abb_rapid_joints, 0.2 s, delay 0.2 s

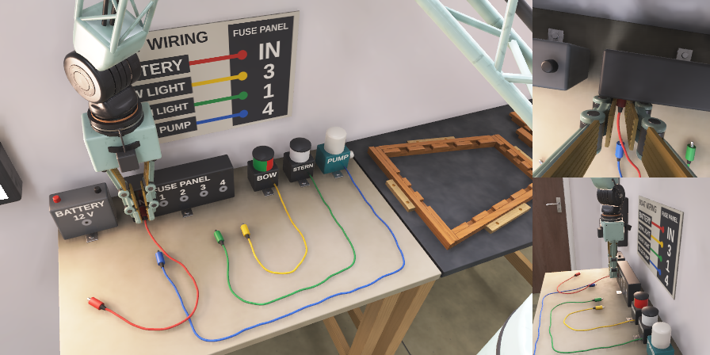R joints 52 51 100 0 29 39, 529 -632 59, 1 -1 -100, -100 1 -1, 13. Torso joints 230. Camera 504 6 735, -27 -66 -70, -93 36 2
MoveAbsJ [51.7,50.7,99.8,-0.1,28.9,38.7], vmax, fine, tool0;
g_MoveTo 13.3;
Set_torso [230.0];

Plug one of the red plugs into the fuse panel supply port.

MoveAbsJ [51.9,50.9,99.2,0.4,30.0,38.6], vmax, fine, tool0;
g_MoveTo 31.6;
